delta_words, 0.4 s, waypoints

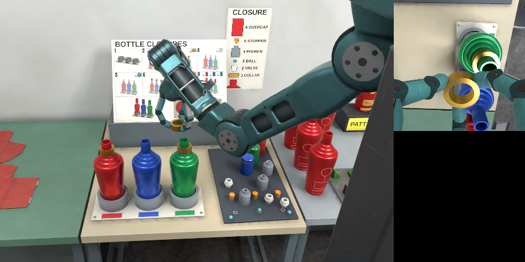R -42 572 933, 1 100 0, -39 0 -92, 34, tips 0 -23 151, 24 14 152, -22 13 151. Base. Camera 839, 1 54 84, 100 -2 0

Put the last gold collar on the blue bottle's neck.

R left 76 down 4 near 41 ccw 7 close 15t500532481i456476464m543478466 B500500500
